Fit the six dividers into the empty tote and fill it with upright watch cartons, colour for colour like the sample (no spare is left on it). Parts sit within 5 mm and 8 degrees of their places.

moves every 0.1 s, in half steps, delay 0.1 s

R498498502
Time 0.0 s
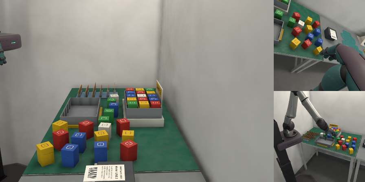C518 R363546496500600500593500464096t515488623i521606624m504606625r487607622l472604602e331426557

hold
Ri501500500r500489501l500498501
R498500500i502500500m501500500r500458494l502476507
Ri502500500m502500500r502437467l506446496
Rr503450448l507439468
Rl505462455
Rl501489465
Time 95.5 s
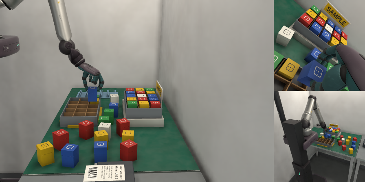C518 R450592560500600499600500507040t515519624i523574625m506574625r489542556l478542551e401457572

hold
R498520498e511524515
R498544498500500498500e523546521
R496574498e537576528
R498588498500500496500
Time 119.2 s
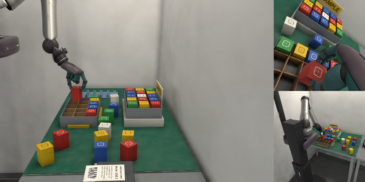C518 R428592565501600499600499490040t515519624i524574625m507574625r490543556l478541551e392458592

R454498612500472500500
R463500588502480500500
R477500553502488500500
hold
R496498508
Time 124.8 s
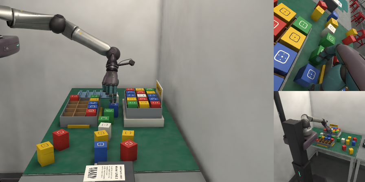C518 R477605559500600501498501400055t515512625i524581625m506582625r490541566l479539559e396517609

R498544500
R498530498
R498516498
hold
Rt500506500i500494500m500494500
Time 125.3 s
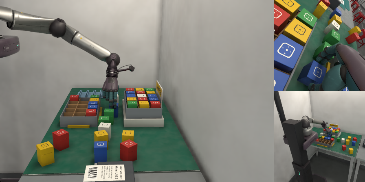C518 R477612559500600500498500400055t515512625i524581625m506582625r490541566l479539559e397522607

Rt500512500i500488500m500488500
Rt500501500i500498500m500498500
Rt500505499i500499499m500499499r500500499l500500499
Rt501510498i499497499m500497498r500500497l500500498
Rt501514497i499493499m500493498l501500497
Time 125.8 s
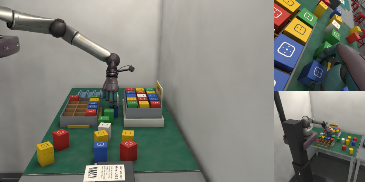C518 R477612559500600500498500400044t515517625i524576625m507576625r490541566l479539559e397522607

R498494498t501512498r500500497
R498472498i499493499r500500497l501501497
R496446498500498500500
R488418501500494500500r500500497l500500498e482452531
R476406503500490500500t500512498i500493499l500500498
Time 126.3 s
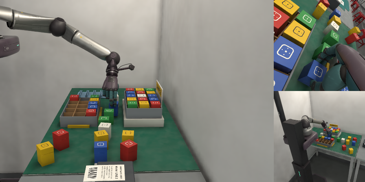C518 R477609559500600500498500400040t515520624i523575625m507575625r490541561l479540555e397520608

R466416506500478500500r500501497l500500498
R460436506500466500500
R454460508500456502500r500501498l500501499
R450472507500452500500
R447482509500452500500
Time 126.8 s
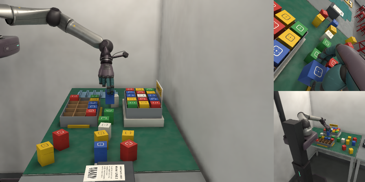C518 R471594560500600500515500401040t515520624i524575625m507575625r490541558l479540552e388507618

R445488509500452500500t501512498m499494499r500501499l500501499
R443494509498452500500
R443496509498452500500
R441498509500452500500
R443498509500452500500
